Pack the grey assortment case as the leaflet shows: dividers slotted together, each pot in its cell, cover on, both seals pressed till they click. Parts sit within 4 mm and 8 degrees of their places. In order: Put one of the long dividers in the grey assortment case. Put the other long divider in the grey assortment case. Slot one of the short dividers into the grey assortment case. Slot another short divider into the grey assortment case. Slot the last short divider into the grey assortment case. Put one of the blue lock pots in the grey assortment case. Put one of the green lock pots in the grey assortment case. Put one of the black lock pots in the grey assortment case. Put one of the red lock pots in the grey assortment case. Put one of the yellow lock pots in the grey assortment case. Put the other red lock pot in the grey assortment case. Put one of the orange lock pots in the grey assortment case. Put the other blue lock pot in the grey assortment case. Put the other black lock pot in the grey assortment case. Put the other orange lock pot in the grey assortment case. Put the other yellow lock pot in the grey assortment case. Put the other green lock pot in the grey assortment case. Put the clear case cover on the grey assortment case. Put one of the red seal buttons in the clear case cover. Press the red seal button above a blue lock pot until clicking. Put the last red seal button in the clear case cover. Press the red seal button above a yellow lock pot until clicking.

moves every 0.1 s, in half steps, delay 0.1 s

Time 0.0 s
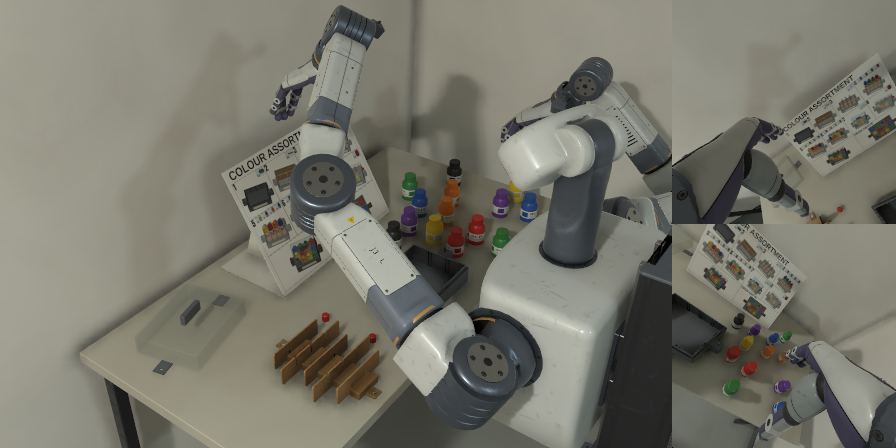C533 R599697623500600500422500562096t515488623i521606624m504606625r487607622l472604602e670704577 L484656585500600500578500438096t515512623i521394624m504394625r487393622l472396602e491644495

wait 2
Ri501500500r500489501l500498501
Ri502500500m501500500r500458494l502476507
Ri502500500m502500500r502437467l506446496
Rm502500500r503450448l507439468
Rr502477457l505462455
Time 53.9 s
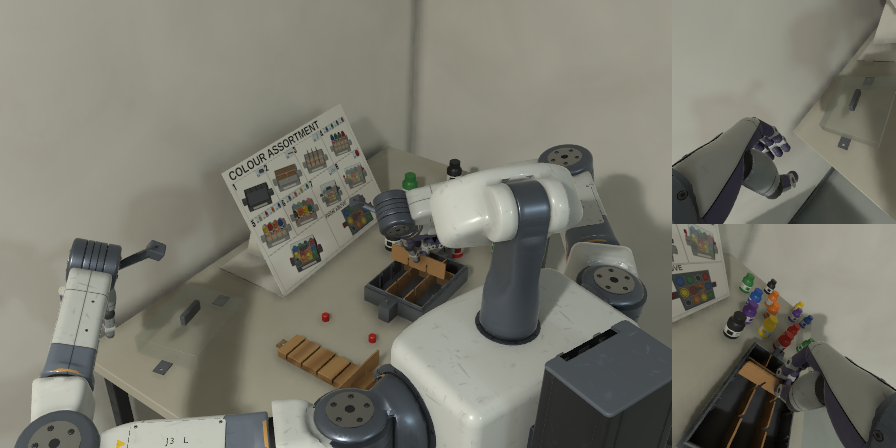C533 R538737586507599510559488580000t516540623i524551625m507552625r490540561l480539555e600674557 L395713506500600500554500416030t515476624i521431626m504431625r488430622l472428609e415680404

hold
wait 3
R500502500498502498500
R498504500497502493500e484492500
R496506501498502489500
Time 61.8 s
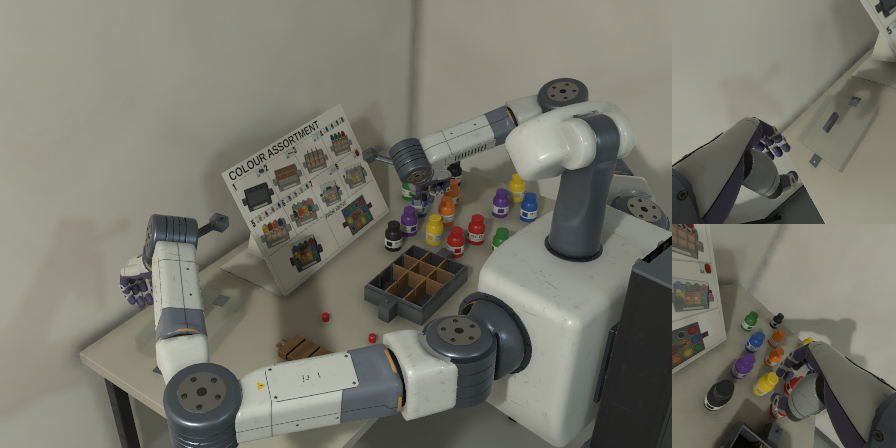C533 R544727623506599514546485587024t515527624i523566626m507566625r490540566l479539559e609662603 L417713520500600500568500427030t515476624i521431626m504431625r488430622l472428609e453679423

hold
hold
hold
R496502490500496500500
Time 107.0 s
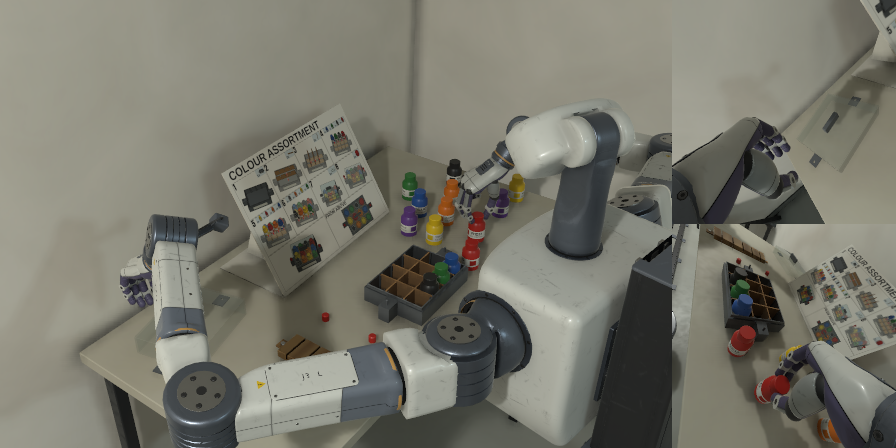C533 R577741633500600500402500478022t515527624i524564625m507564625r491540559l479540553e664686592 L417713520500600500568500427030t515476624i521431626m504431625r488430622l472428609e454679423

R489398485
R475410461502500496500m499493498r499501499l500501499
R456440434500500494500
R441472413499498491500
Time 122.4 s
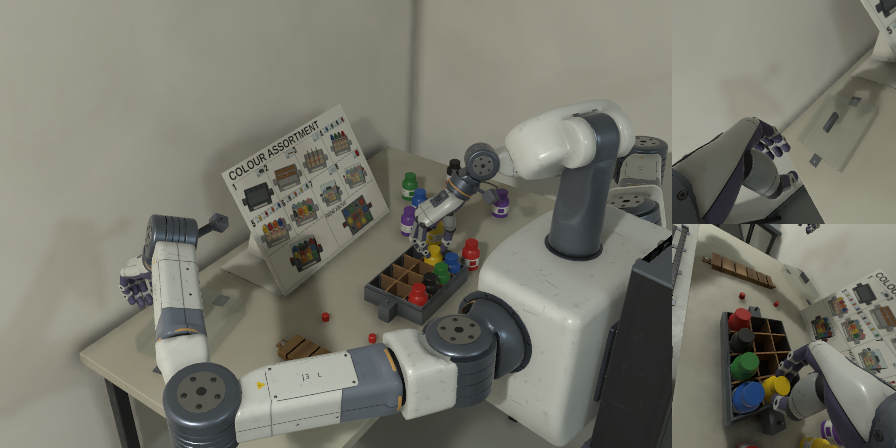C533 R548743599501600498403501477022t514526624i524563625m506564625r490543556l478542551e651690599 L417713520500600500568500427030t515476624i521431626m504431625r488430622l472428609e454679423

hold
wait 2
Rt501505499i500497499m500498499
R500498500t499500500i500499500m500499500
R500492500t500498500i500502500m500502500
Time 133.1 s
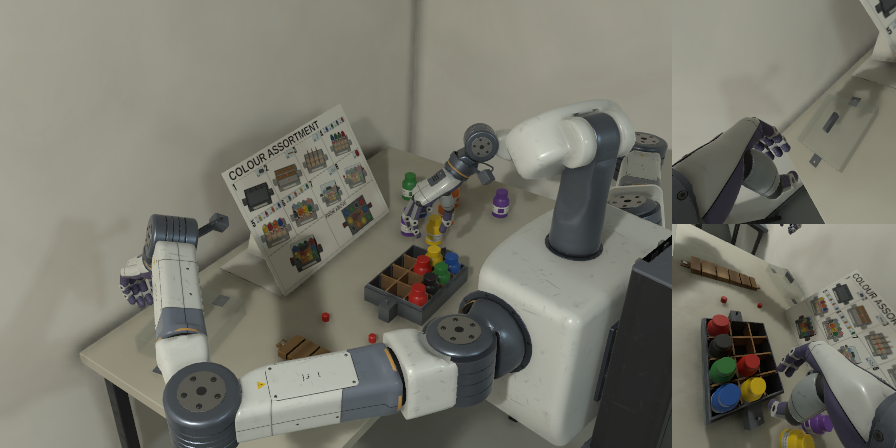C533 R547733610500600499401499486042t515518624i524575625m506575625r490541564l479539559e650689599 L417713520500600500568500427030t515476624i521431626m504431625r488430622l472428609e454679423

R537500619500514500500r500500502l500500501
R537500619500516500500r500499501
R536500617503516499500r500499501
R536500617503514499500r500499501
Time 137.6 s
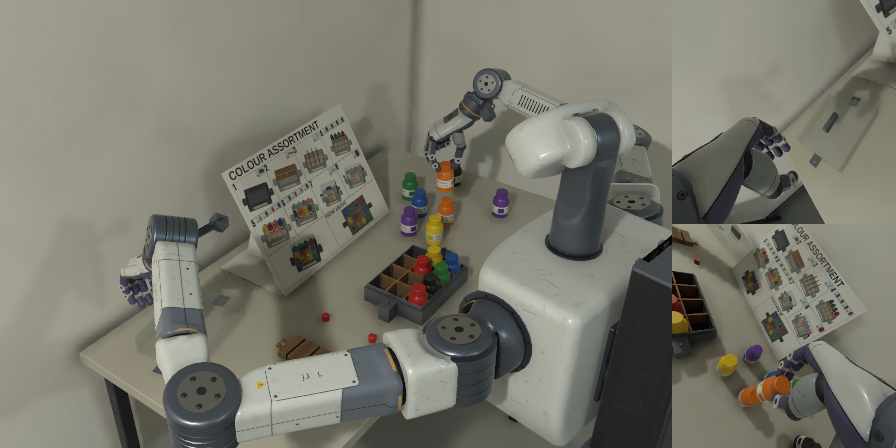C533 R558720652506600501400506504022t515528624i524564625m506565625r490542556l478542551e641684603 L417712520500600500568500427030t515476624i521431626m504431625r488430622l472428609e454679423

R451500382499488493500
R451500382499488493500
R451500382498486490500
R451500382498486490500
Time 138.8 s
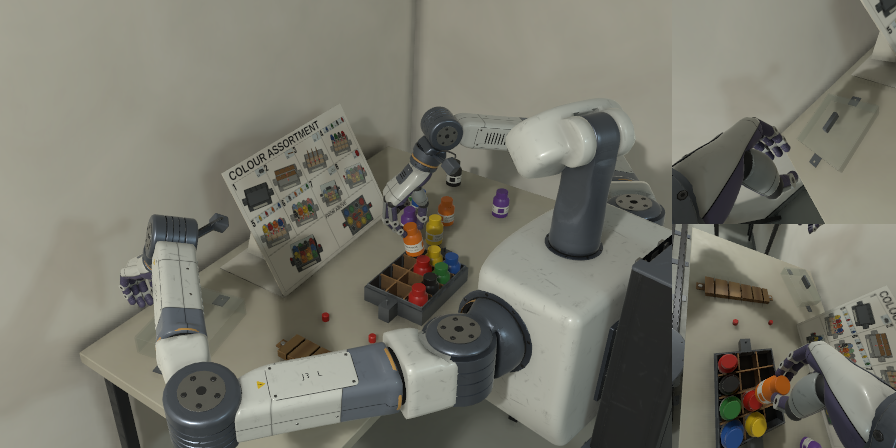C533 R531720584522598503405522479022t515528624i524564625m506565625r490542556l478542551e623682606 L417713520500600500568500427030t515476624i521431626m504431625r488430622l472428609e454679423

R491520475
R499516493
R500508500
R500506500
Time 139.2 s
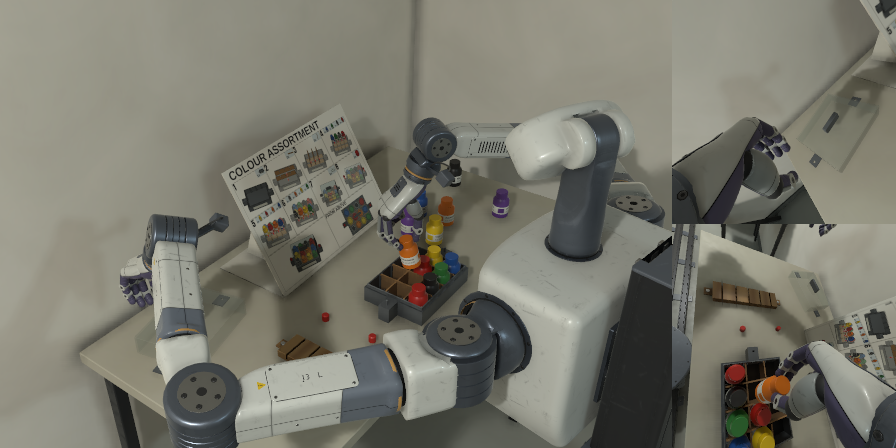C533 R530723581522597503405523478022t515528624i524564625m506565625r490542556l478542551e620683606 L417712520500600500568500427030t515476624i521431626m504431625r488430622l472428609e454679423

hold
hold
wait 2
R504516502497500501500
R506530500
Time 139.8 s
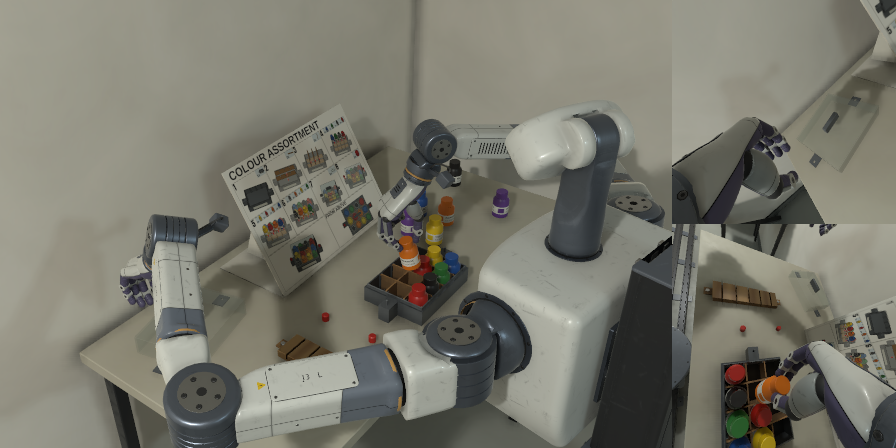C533 R530724581522597503405522478022t515528624i524564625m506565625r490542556l478542551e621684606 L417713520500600500568500427030t515476624i521431626m504431625r488430622l472428609e454679423

R508542501
R504538500
R501532498498500499500
R498522499
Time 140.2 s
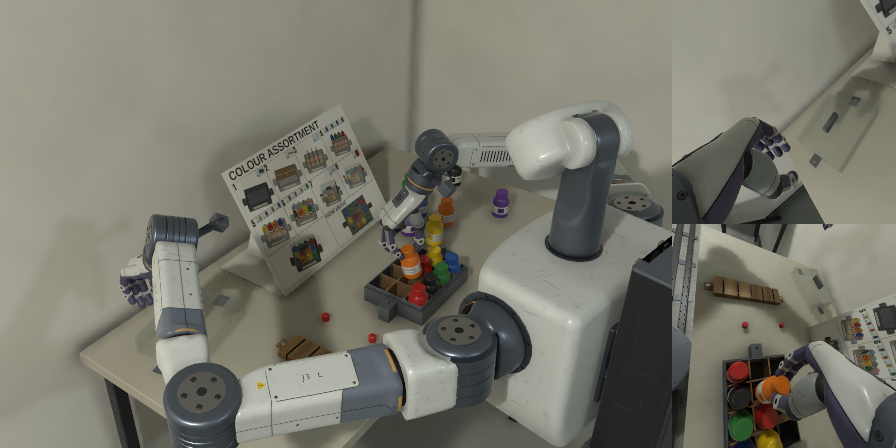C533 R531730581522598502405522477022t515528624i524564625m506565625r490542556l478542551e623687606 L417713520500600500568500427030t515476624i521431626m504431625r488430622l472428609e454679423

R492514499
R487508499
R490506498
R497508501501500503500
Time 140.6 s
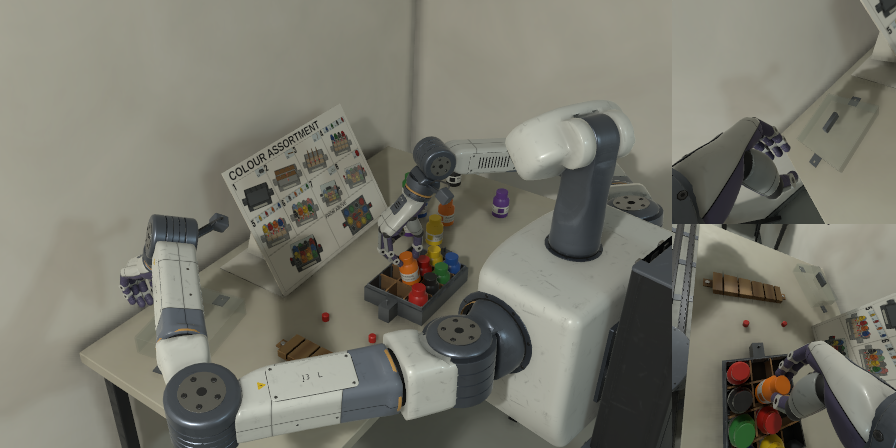C533 R530734581522597501405522477022t515528624i524564625m506565625r490542556l478542551e621689605 L417713520500600500568500427030t515476624i521431626m504431625r488430622l472428609e454679423

R512516503499500513500
R523524503496500524500t500513497m500494498
R529530503495500533500
R524532504495500533500
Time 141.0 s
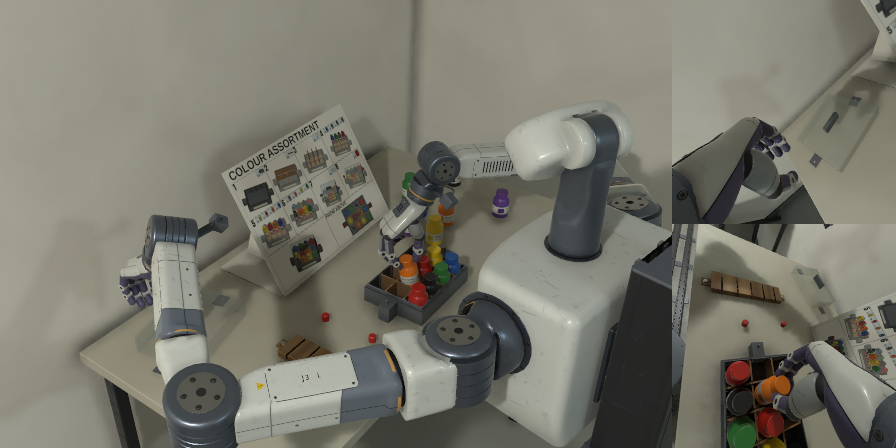C533 R531736581515599501404515477022t515528624i524564625m506565625r490542556l478542551e627691605 L417713520500600500568500427030t515476624i521431626m504431625r488430622l472428609e454679423

R516528502497500523500
R506524500
R500516500
R498512499
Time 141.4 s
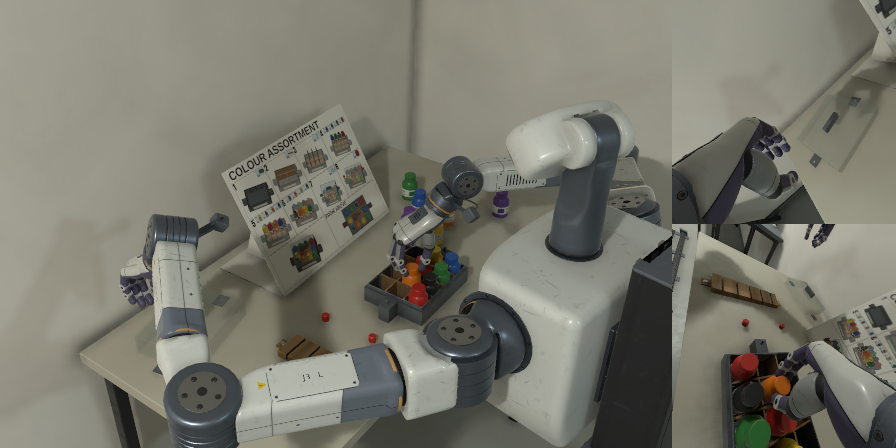C533 R534742581500600499403499477022t514527624i524564625m506565625r490542556l478542551e638694602 L417712520500600500568500427030t515476624i521431626m504431625r488430622l472428609e454679423

hold
hold
hold
hold
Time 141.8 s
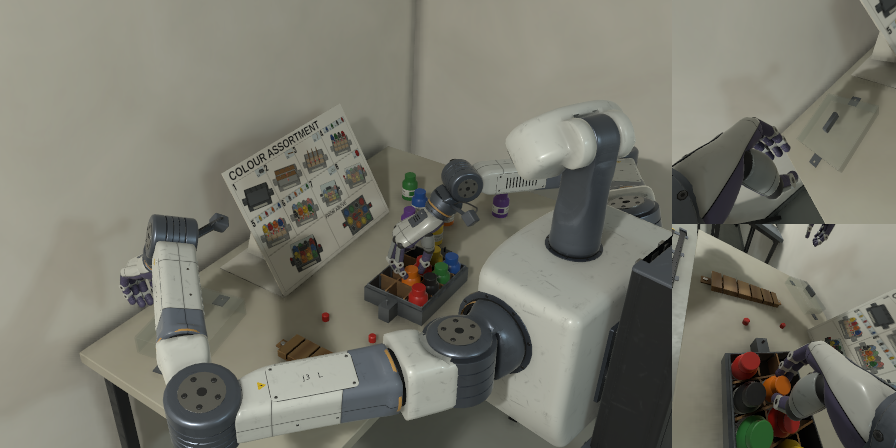C533 R534743581500600499403499477022t514527624i524564625m506565625r490542556l478542551e638695602 L417713520500600500568500427030t515476624i521431626m504431625r488430622l472428609e454679423

Rt501507498i499496499m500497499
R502500501t500501500i500500501m500499500
R500492500t500498500i500502500m500502500
R500484500t500496500i500504500m500504500
R499474502t500491500i500511499m500510500r500499502l500499501
R501468507t501492500m500509500r501497503l500500503e499480502
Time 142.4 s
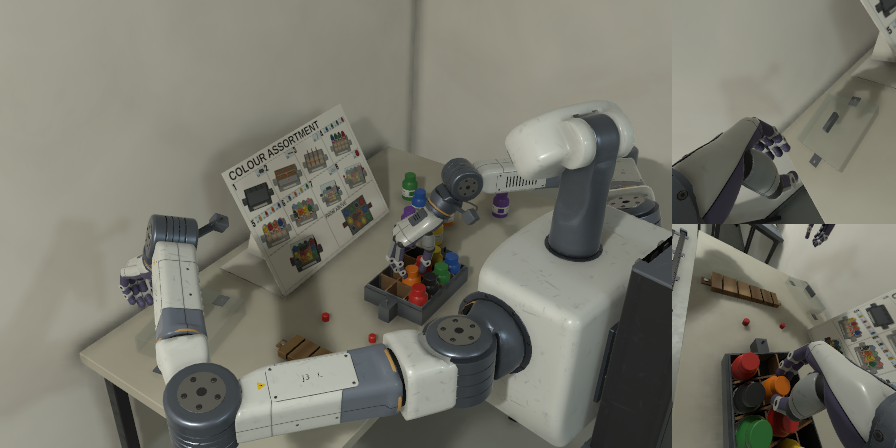C533 R534741581500600498403500477028t514524624i524567626m506568625r490542556l478542551e638694602 L417713520500600500568500427030t515476624i521431626m504431625r488430622l472428609e454679423

R504460528500504500500t501495500i500506500r500499506l500499504
R508456553500508500500t501499500m500501500r500499504
R510468584500512500500r500500503l501498504
R515484604500512500500r500500502
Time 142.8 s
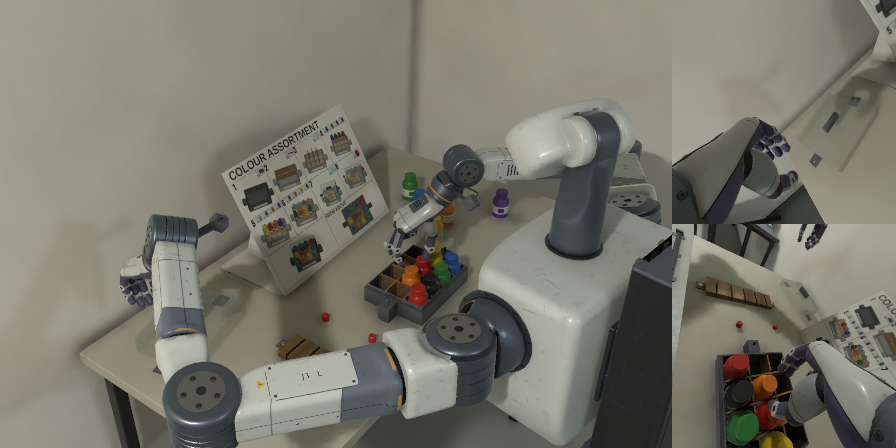C533 R535734587500600499402499480043t515518624i524575626m506575625r490540562l478541555e640690602 L417713520500600500568500427030t515476624i521431626m504431625r488430622l472428609e454679423

R517498615500514500500r500500502l501499503
R516502617500514500500r500500502
R516502617503516499500r500500502l500500502
R516500617503516499500r500500502
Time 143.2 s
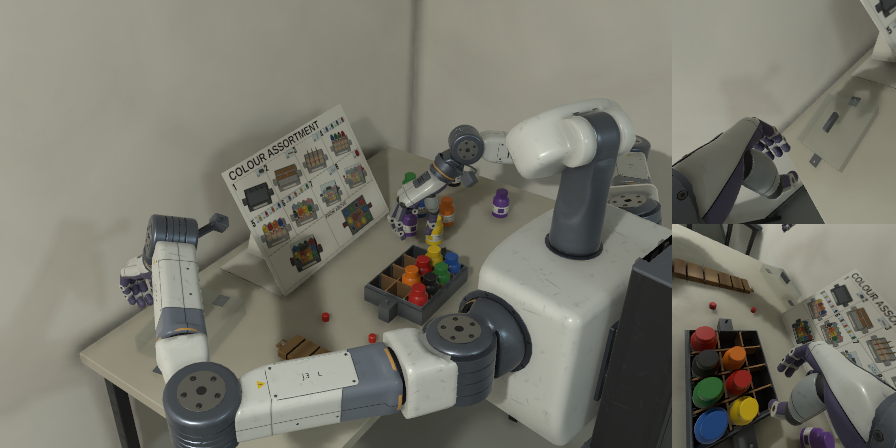C533 R538733609500600498401499489042t515518624i524575626m506575625r490540564l479539559e642690602 L417713520500600500568500427030t515476624i521431626m504431625r488430622l472428609e454679423

R516500617503516499500
R516500617500514500500e482494506
R515500616502514501500
R516498617502516501500
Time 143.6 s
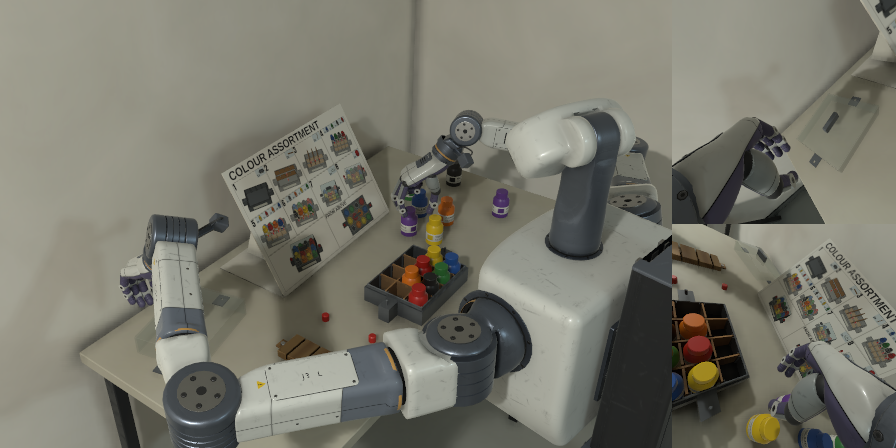C533 R541733628500600499400500498042t515518624i524575626m506575625r490540566l478539560e641690602 L417713520500600500568500427030t515476624i521431626m504431625r488430622l472428609e454679423

R516500617503516499500
R516500613503514499500
R515506606503514499500
R514514592502512501500
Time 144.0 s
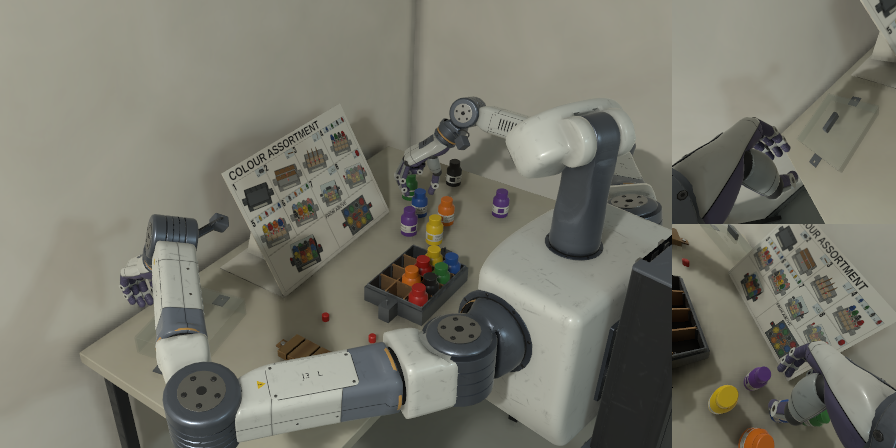C533 R544733653500600499400500508042t515518624i524575626m506575625r490540566l478539560e631690604 L417713520500600500568500427030t515476624i521431626m504431625r488430622l472428609e454679423

R510522560502508501500
R505526530
R500522506
R500512500
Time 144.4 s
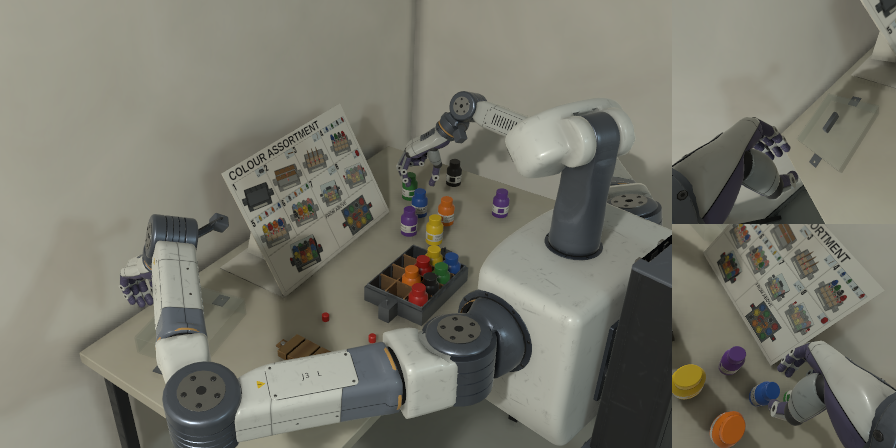C533 R546736663499600500401499513042t515518624i524575626m506575625r490540566l478539560e627691605 L417713520500600500568500427030t515476624i521431626m504431625r488430622l472428609e454679423

R498504499
hold
hold
R500506500t500505500i500494500m500495500
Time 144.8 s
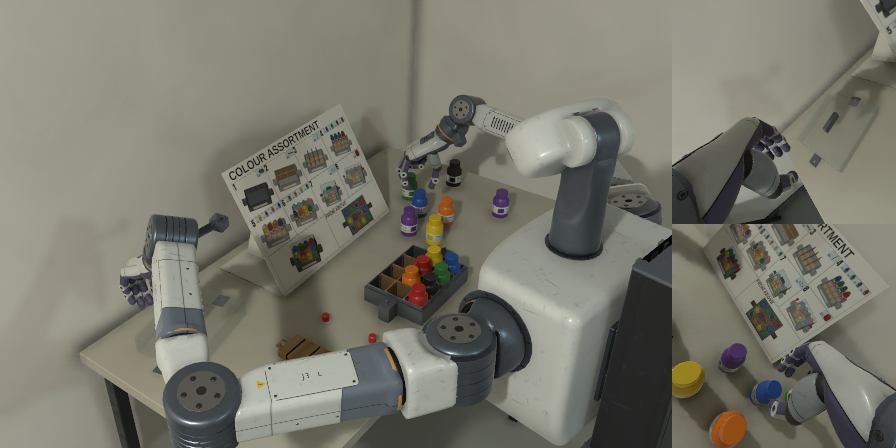C533 R546738663500600500401500513042t515518624i524575626m506575625r490540566l478539560e626692605 L417713520500600500568500427030t515476624i521431626m504431625r488430622l472428609e454679423

R502512501
R502522501t500505500i500494500m500495500
R502528501t500504500i500494500m500495500
R500528500t500504500i500494500m500495500
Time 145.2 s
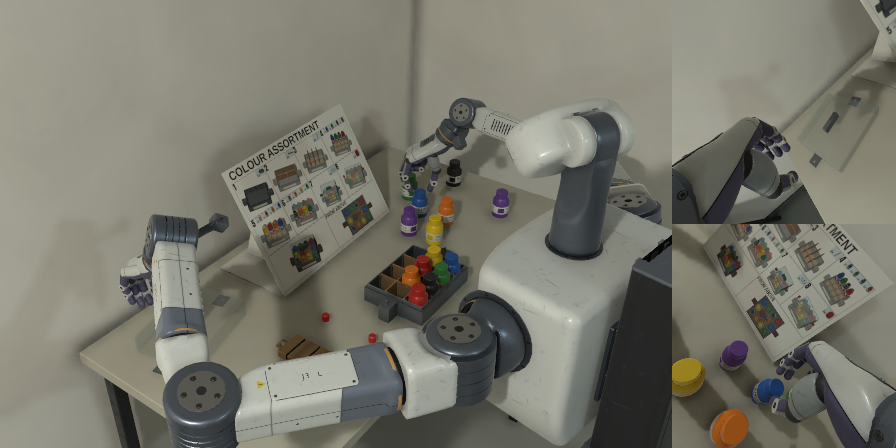C533 R546741664500600500401499513031t515523624i524569626m506570625r490540566l478539560e626693604 L417713520500600500568500427030t515476624i521431626m504431625r488430622l472428609e454679423

R500520500t500504500i500494500m500495500
R500510500t500505500i500494500m500495500
R500504500t500500499i500499500m500495500
Rt500504499i499497499m500499499
